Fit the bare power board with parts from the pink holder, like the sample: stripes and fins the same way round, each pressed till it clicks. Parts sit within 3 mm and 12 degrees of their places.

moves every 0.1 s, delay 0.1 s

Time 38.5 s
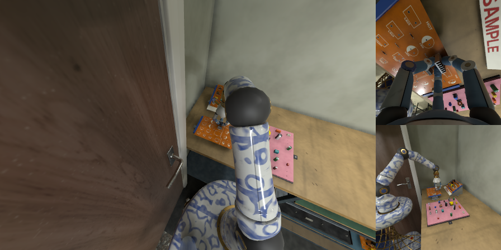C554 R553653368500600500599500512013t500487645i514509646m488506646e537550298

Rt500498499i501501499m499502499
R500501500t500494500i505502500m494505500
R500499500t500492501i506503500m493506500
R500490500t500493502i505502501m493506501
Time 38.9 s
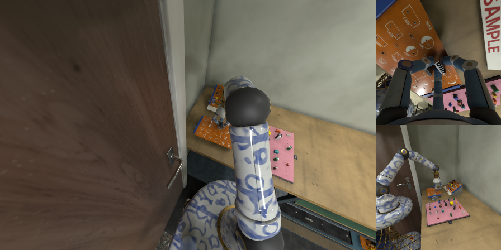C554 R553654368500600500599500512020t500483645i516510645m485508646e537550298

R500481500t500497501i501500501m497502501
R500480500m500500501
R500485500
R501492500m501499500
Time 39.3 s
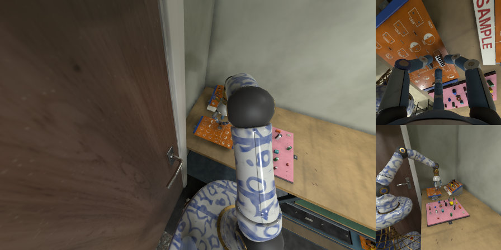C554 R553647368500600500599500512028t500478646i519511646m481512647e537548296

hold
hold
hold
R503497499t500501500
R509494498t500503499i496498498m505497498
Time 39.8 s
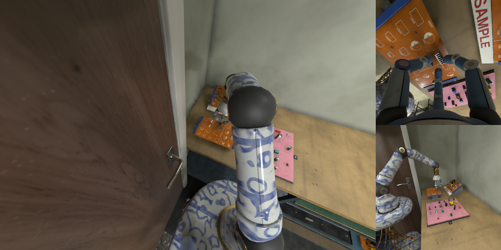C554 R553646368500600500599500512028t500478646i519511646m481511647e538548296

R521493496500498500500t500501500i498499500m502499500
R533495495500497500500m502499499e512497500
R546498493500495501500t500503499i496497498m504497498e517499502
R554499491500494501500t500499500i501500500m500499500e523500503
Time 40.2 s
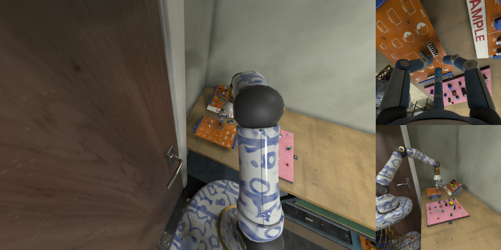C554 R564644366500600500599500515023t500480646i517510646m484510646e543546295

R560500490500492500500t500502499i497498498m503498499
R562499490500491500500t500504499i494497498m506497498
R563500491500491500500
R564500491501491500500t500504499
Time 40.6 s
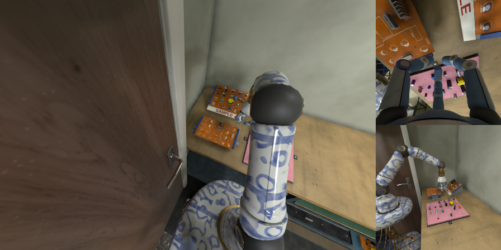C554 R589643362499600500596501527014t500483645i512507644m488507644e556547297

R563500490501491499500t500497501i504502502m496502502
R563499490500490499500t500497502i506504503m493504503
R563500490500490500500
R563500490500491500500
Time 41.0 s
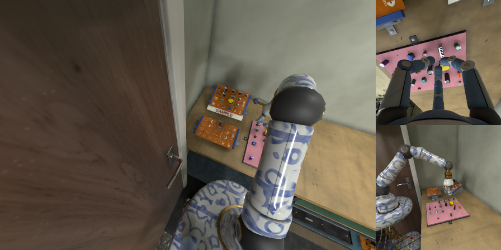C554 R616643359500600500592500540018t500482646i514508645m486508645e570552299

R563500490501491500500
R563500490501491499500
R561505490500492499500
R556510491500494499500
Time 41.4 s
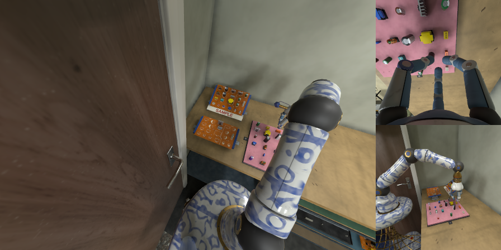C554 R639643355499600500586501550021t500482646i515509646m484509646e583559300

R541519494501495499500
R525525497501496499500
R511522499
R504515500
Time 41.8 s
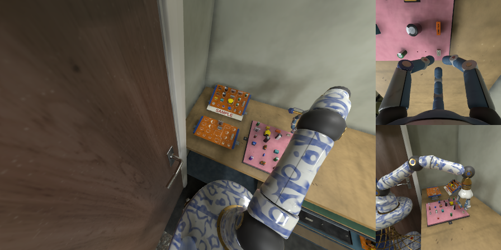C554 R657652352500600500582500558021t500482646i515509646m484509646e597572301

R500506500
R499502500500500500500
hold
hold
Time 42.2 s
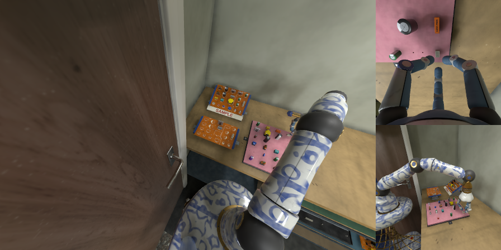C554 R658655352500600500582500558021t500482646i515509646m484509646e597573301

hold
hold
R498505499
R497511499
R498514500
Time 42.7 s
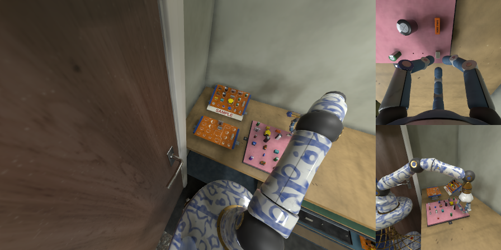C554 R657656352500600500582500558021t500482646i515509646m484509646e597573301

R499514500
R500510500
R500505500
R500502500
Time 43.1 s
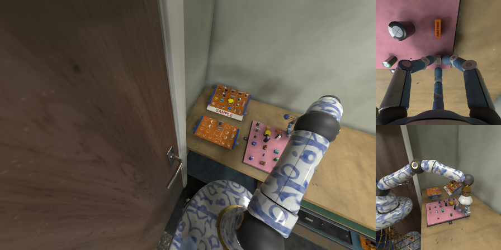C554 R657661352500600500582500558021t500482646i515509646m484509646e597574302

hold
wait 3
Rt500502500i499499500m502499500
Rt500505500i497498500m504498500
hold
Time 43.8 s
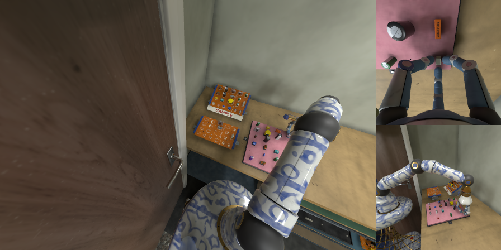C554 R657662352500600500582500558019t500483646i515509646m485509646e597574302

Rt500505500i497498500m504498500
Rt500505500i496498500m504498500
Rt500501500i496498500m504498500
Rt500499500i501500500m504497500
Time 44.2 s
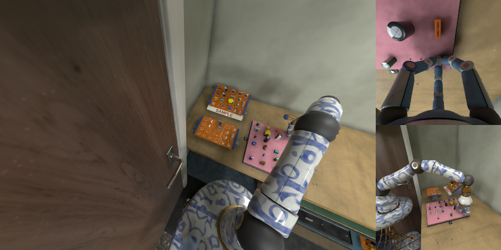C554 R657661352500600500582500558010t500488647i512508647m490506646e597574302

Rm504497500
Rt500503499i497498499m501499499
Rt500507498i492495497m505497497
R500499500m504498497
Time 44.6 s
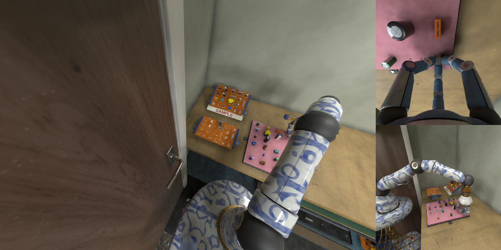C554 R657661352500600500582500558009t500487647i512507647m492505646e597574302

R500494500t500506497m505497496
R499487500i493495496m506497497
R492478500m505497497
R481472499
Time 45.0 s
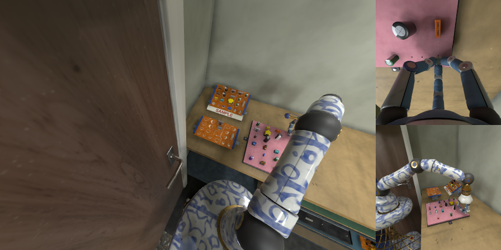C554 R656657352500600500582500558007t500488647i511507647m492504646e596571301

R463474500
R447481500e460462496
R436488501t500506497i493495496e455463495
R433493500t500507497i492494495m506497497e456468492
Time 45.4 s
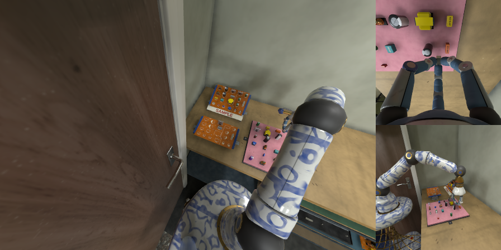C554 R640649352501600501582499557007t500488647i511507647m492504646e586560299

R432497500500499501500i491494494m507496496e459473490
R433499500t500508496i490493494
R432500500
R432500500
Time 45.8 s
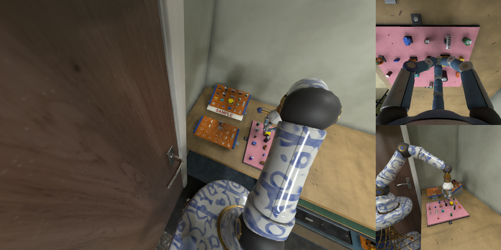C554 R612647352500600501582499558006t500488647i510507646m492504645e568548295

R432499500
R433499500
R433500501t500505498i494495497m504498498
R433500500500500500500
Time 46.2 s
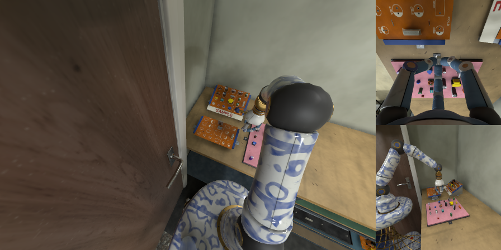C554 R583647352500600501582499558006t500489646i510507646m492504646e555541289

R434500500
R433500500i493494496
R433500501
R433500501501500501500
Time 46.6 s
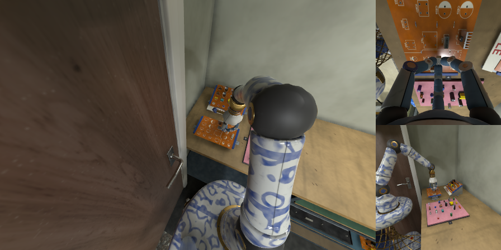C554 R555647352500600502582499558007t500488647i511507647m492504646e544538285

R436501500
R439502500
R448504501e476506500
R460506501
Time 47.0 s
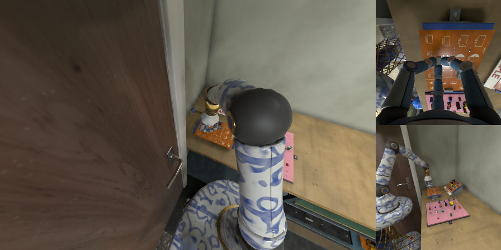C554 R528648352500600502582499558007t500488647i511507647m492504646e534539282

R479509499
R495509499
R502507499
R502504499
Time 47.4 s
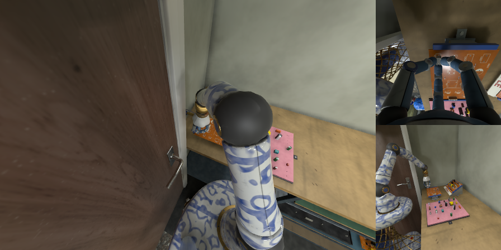C554 R520652351500600502582499558007t500488647i511507647m492504646e528541283

hold
R501500500t499506497m503499499
hold
hold
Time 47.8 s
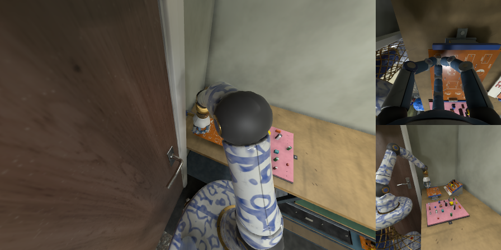C554 R521652351499600502582499558007t500488647i511507647m492505646e528541284

hold
Rt499506497m504498498
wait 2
R500500499500499500500t499506497i492494495m505498497
R500501499500498500500t499507497
R500502499t499507497
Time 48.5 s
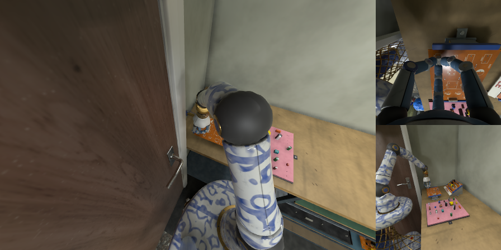C554 R521652351499600502581499558007t500488647i511507647m492505646e528541284

R501503499t499507497
R501503500
R501503500
hold
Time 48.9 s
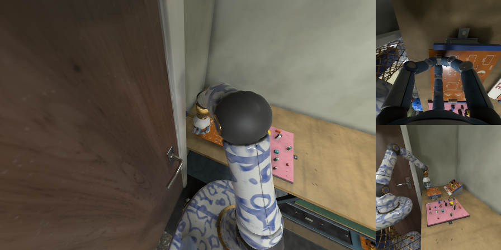C554 R521654351499600502581499559006t500489647i511507646m492505646e528542284

hold
hold
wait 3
Rt500503499i496496498m502499499
Rt500501500i499500500m501500500
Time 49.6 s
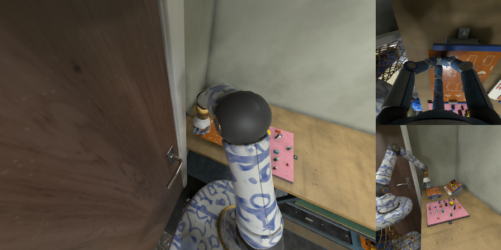C554 R521654351499600502581499559006t500489647i511507646m492505646e528542284

Rt500499500i501501500m499501500
Rt500498500i501501500m498501500
Rt500498499i502501499
Rt500497500i502501500m497502500
